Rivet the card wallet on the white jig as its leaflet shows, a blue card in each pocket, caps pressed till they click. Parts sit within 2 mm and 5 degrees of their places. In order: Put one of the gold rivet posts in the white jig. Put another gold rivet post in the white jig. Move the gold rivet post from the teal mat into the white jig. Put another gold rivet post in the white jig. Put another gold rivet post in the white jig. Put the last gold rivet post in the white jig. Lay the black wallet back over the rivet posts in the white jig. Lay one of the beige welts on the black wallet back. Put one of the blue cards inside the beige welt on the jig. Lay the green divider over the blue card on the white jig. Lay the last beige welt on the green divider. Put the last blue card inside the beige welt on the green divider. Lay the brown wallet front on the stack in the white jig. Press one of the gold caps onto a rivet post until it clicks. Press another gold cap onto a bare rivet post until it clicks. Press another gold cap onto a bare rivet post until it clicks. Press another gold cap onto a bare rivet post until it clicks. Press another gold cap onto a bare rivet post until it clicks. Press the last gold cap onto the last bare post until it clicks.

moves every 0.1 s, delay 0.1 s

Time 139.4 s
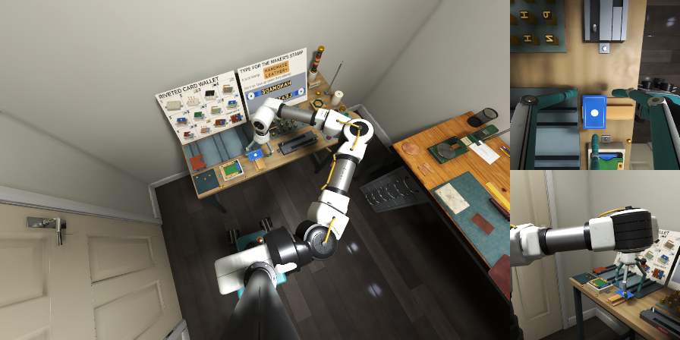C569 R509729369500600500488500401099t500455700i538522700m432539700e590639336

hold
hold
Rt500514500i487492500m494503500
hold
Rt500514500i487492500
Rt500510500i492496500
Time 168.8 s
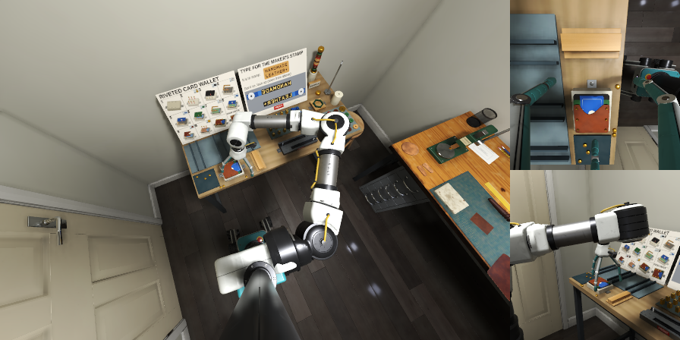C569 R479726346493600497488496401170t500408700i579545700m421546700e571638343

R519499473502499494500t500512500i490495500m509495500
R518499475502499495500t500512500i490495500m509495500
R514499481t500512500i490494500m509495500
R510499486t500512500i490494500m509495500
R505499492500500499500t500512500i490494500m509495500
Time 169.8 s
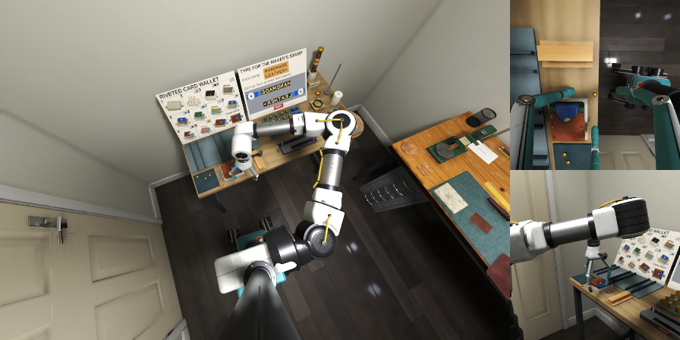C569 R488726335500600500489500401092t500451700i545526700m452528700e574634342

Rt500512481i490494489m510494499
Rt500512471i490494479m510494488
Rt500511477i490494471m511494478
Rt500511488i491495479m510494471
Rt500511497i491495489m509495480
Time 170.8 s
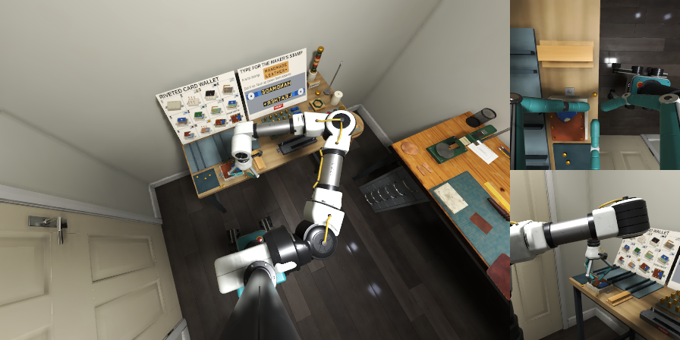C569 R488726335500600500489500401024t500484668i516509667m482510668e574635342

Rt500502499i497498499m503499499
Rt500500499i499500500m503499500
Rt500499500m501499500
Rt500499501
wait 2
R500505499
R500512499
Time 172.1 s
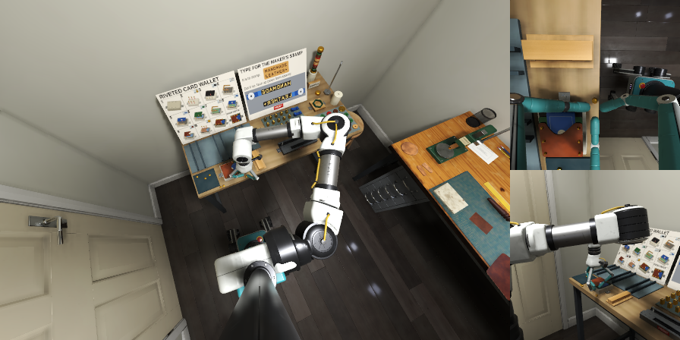C569 R488737335500600500489500401019t500484668i513508667m486508667e573640344

R500513498
hold
R500502499
Re501498500
hold
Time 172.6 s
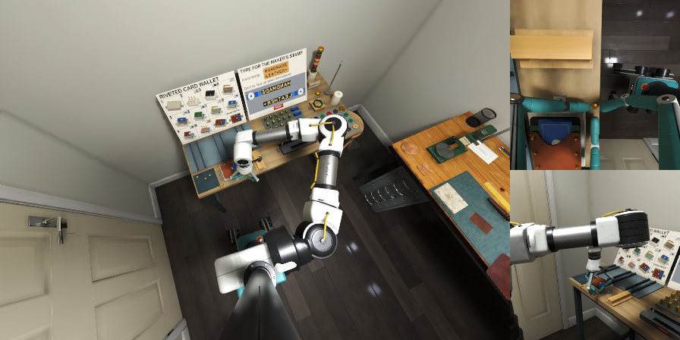C569 R488742335500600500489500401019t500484668i513508667m486508667e572643344

hold
hold
R499505498
R499511499
R499514499
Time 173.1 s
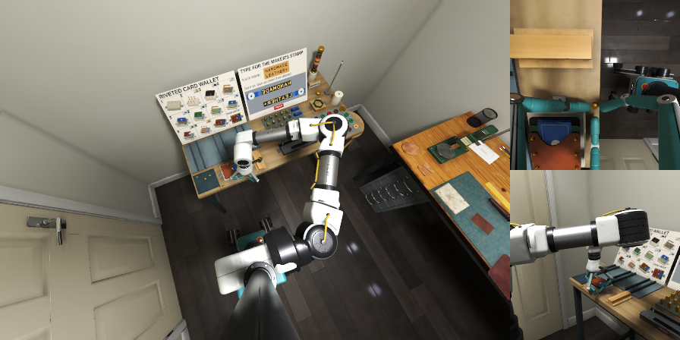C569 R488742334500600500489500401019t500484668i513508667m486508667e572641344

R499511499
R499506499
hold
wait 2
Rt500505500i496497500m504498500
hold
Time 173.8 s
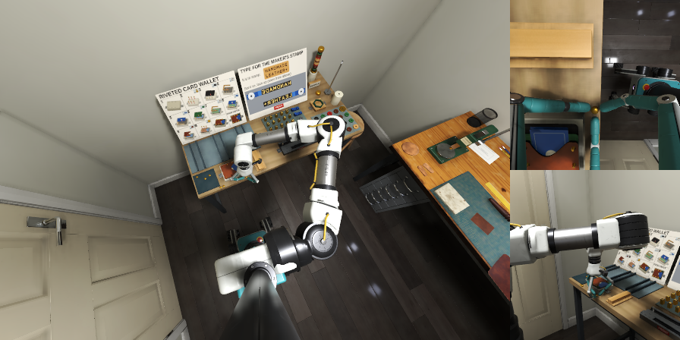C569 R488746334500600500489500401019t500485667i513508667m486508667e571644344

Rt500505500m504498500
Rt500505500i496498500m504498500
Rt500499500i500500501m504498500
Rt500500499i499499499m501499499
Rt500503498i496497497m503498497
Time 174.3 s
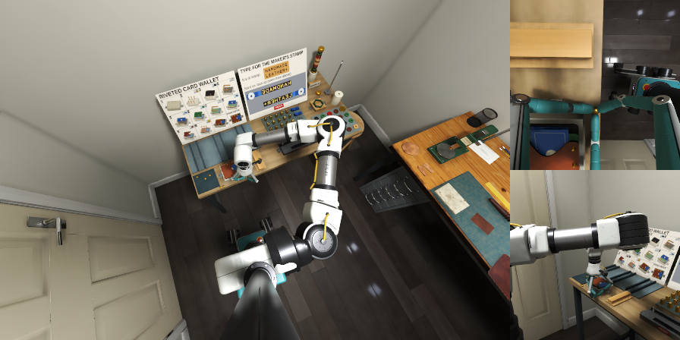C569 R488746334500600500489500401009t500490668i510506668m491505668e571644344

Rt500505498i495497497m503498497
hold
Rt500503499m504498498
Rt500502499
hold
Ri496498498
hold
R499496499
R499490499
R499480499
R498469499
R490468500
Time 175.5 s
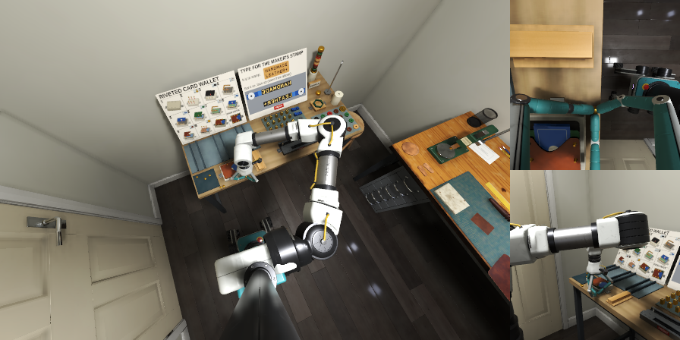C569 R488743334500600500489500401006t500492666i509505667m491505667e572642344

R477477503
R470488505
R469495505e472498505
R475499503i496499498e478499504
R483501502
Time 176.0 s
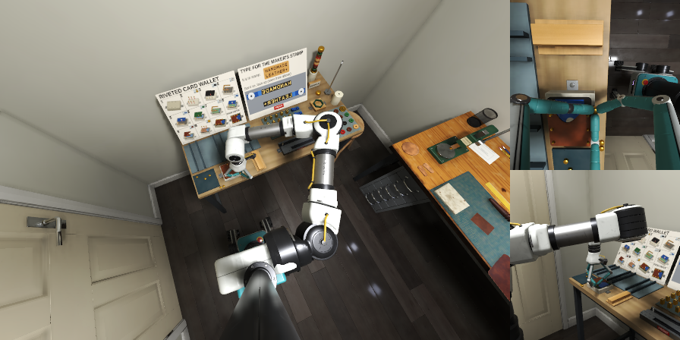C569 R480735336500600500489500401006t500492666i509505667m491505667e564639345

R490502501
hold
hold
hold
R501499499
R501500499i495499498
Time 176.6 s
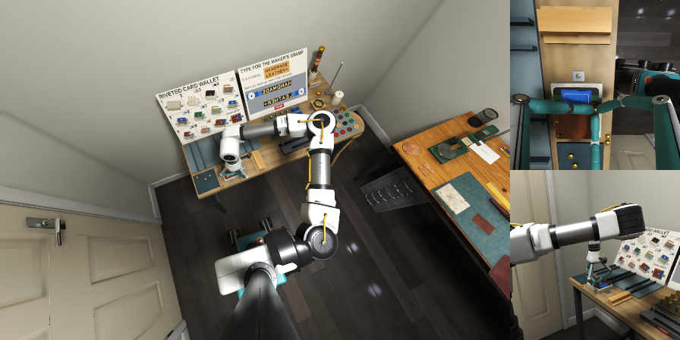C569 R475735336500600500489500401006t500492666i509505667m491505667e560638345

R501501499
hold
R500502499
R500503499t500501500
R500504499
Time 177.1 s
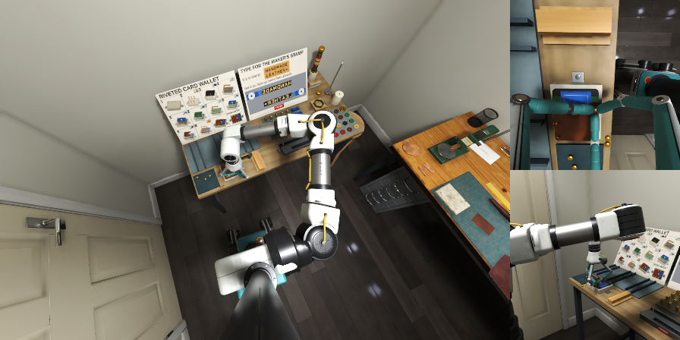C569 R476735336500600500489500401006t500492666i508505667m491505667e561638345

R499503499
R499502499
Rm504499498
hold
hold
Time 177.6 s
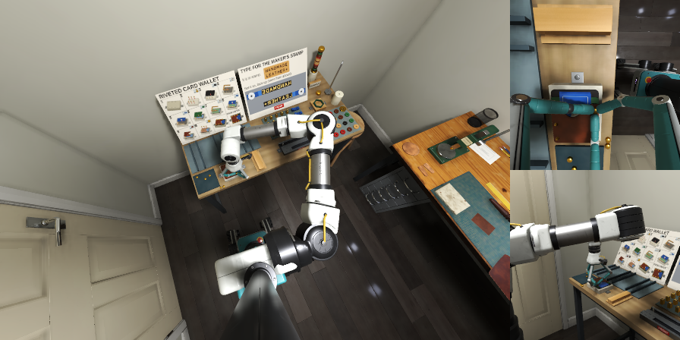C569 R476736336500600500489500401006t500492666i508505667m491505667e561639345

R500503499
R500504499
R500506499
R500507499
R500508499
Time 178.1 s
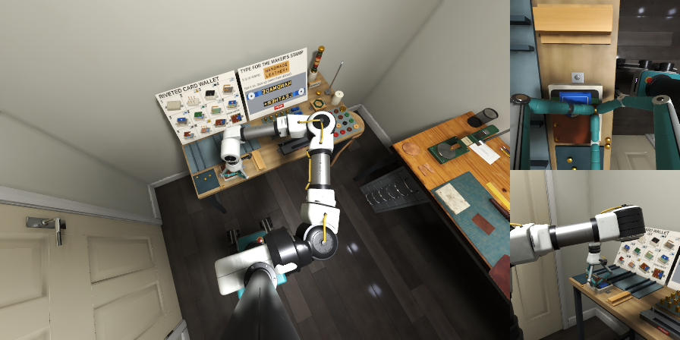C569 R476737337500600500489500401006t500492666i509505666m491505666e560639346

R500508499
R500508499
hold
hold
R500505498t500501500i497498500m503498500
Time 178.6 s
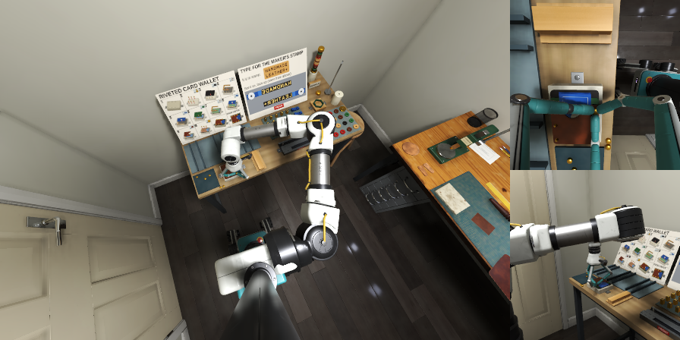C569 R475737337499600500489500401006t500492665i509505665m491505665e560640346

R500502498i499499500m501499500
R500500498t500499500i500500501m500500501
R500499498i501501500m499501500
R500498498t500498500i502501500m498501500
Rt500497500i503502500m497502500
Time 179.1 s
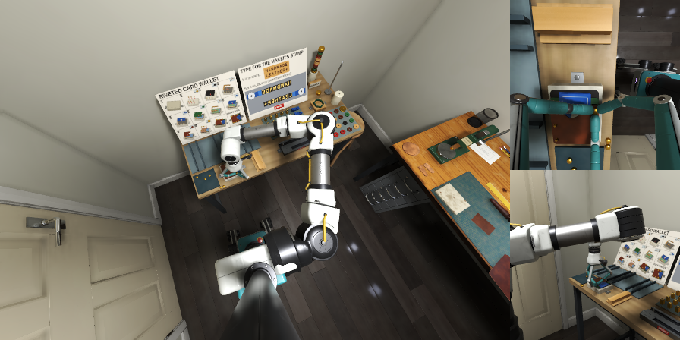C569 R476737336500600500489500401008t500491665i509505665m491506665e560639345

R499498499t500496500
hold
Rt500497501i501501501m499500501
Rt500498501i501501501m499500501
Rt500498502i502501502
R499498499m499501501
R497494498t500499501
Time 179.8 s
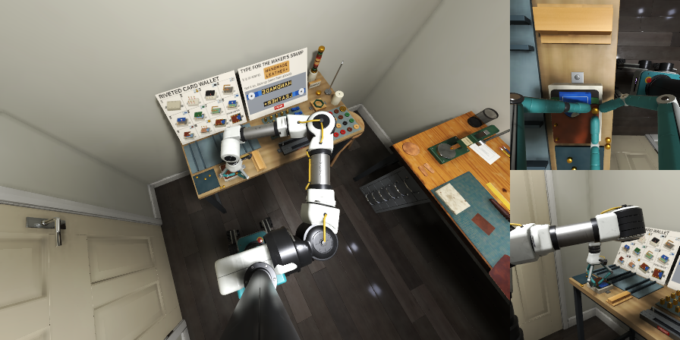C569 R476737336500600500489500401017t500485666i513508666m487507666e561639345

R492491497
R478491495
R462495494
R448498492
R440499491e442503499
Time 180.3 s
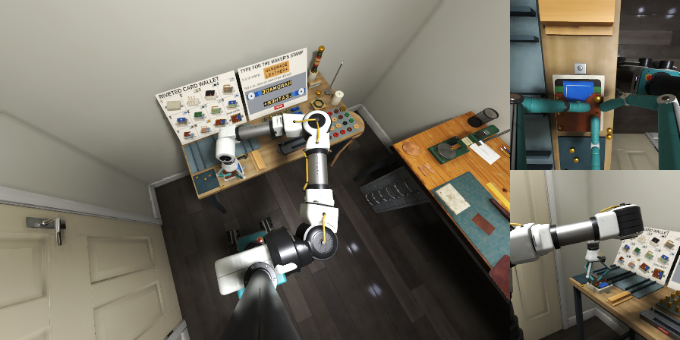C569 R469734335500600500489500401019t500484667i514508667m487508667e554638346

R436499490e441504496
R437499489e442506493
R443500490e447506491
R450500492
R461505494
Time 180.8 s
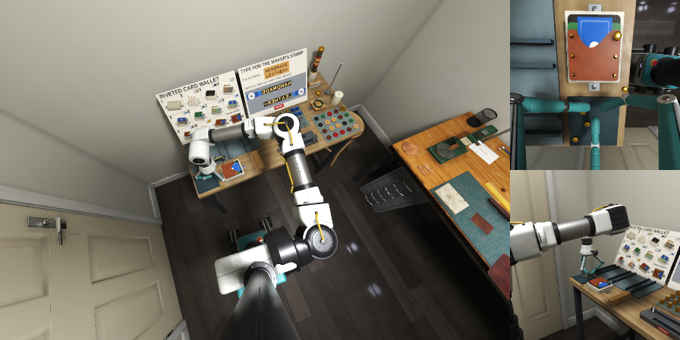C569 R445735333501600500489500401019t500484667i514508667m487508667e528641345

R473510495
R485513497
R494511498
R498507498
hold
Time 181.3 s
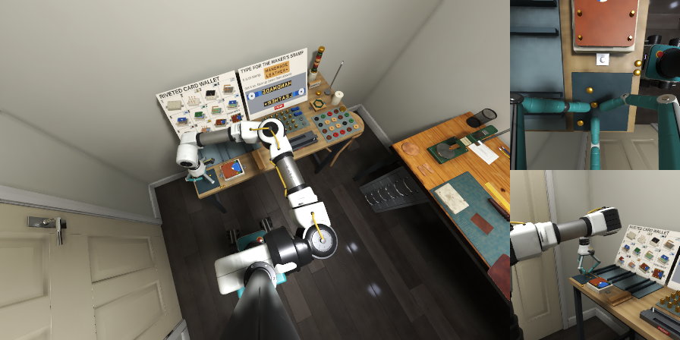C569 R432739331500600500489500401019t500484667i514508667m487508667e518644342

R500500499
hold
hold
hold
R499505499
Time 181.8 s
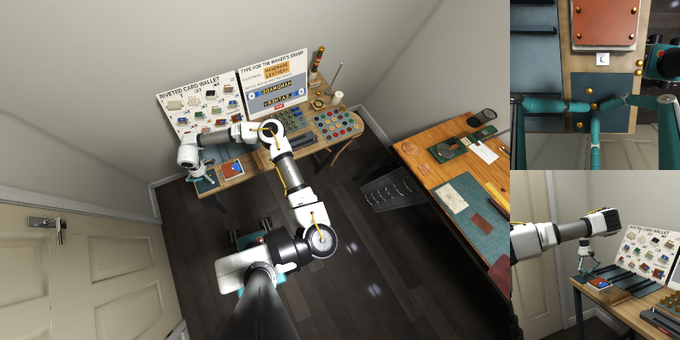C569 R432740331500600500489500401019t500484667i514508667m487508667e518645342

R498511499
R498514499
R499511500
R499507499
hold
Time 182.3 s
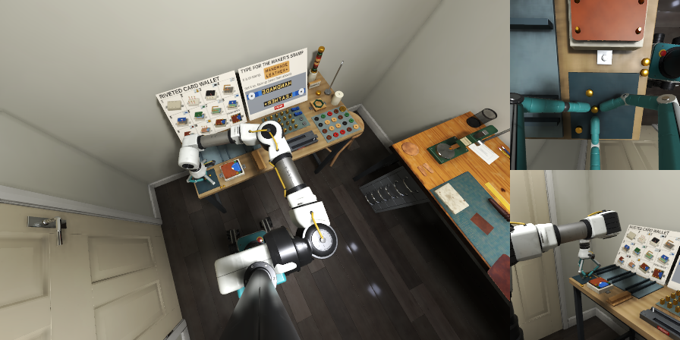C569 R432744331500600500489500401019t500484667i514508667m487508667e517647342

hold
hold
Rt500504500i496498500m504498500
hold
Rt500504500i496498500m504497500
Rt500504500i496498500m504497500
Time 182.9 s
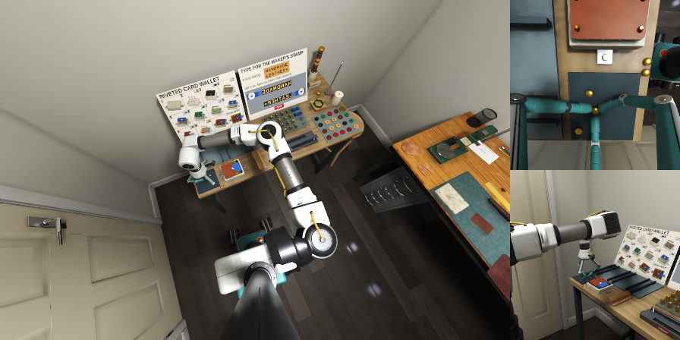C569 R431745331500600500489500401011t500488667i510506667m490506667e517648342

Rt500504500i500499500m504497500
Rt500500501i499499499m501500500
R500500499t500502498i496498497m503498497
Rt500503498i494497497m504498497
Ri495497498
Rt500502499i497498499m503498499
Rt500502499i496497499
Rt500503499i496497498m504498498
Ri495497498
hold
R500496499
R500490499
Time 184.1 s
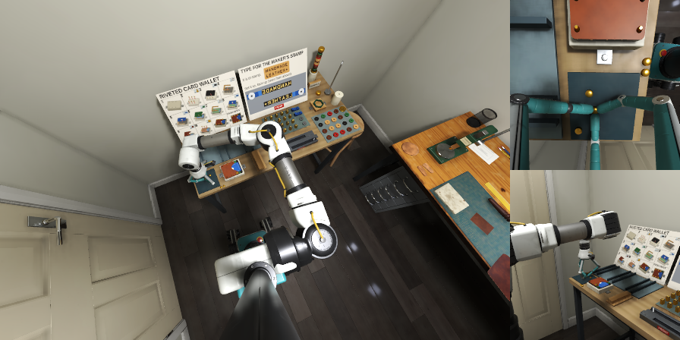C569 R432745331500600500489500401007t500490667i509506667m492505667e517648342

R502480501
R507470504
R518470512
R533481522
R542492527
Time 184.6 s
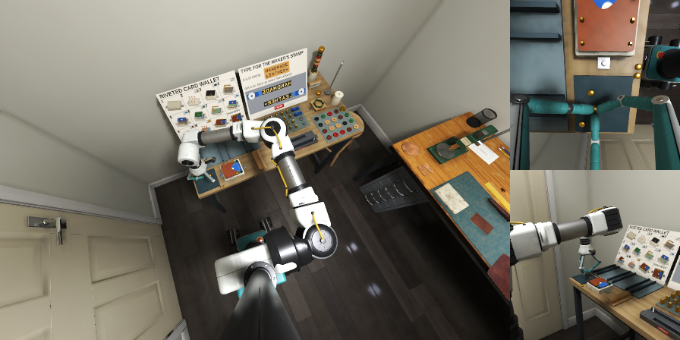C569 R433738332500600500489500401006t500491666i508505667m492505667e521643343

R543497528
R537499524
R530499520
R522501515
R515502509
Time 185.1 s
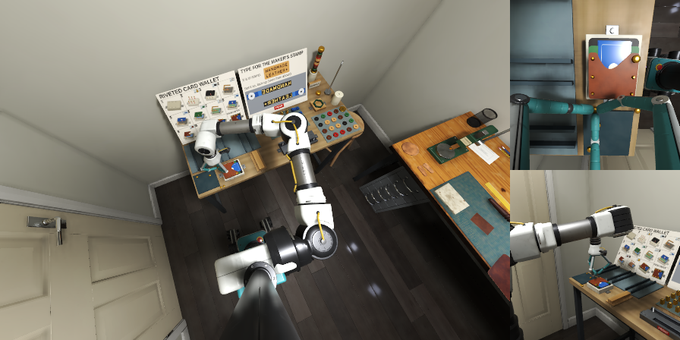C569 R451734344499600500489500401006t500491666i508505667m492505667e538642346

R508502504
hold
hold
hold
R499500499
R499501498
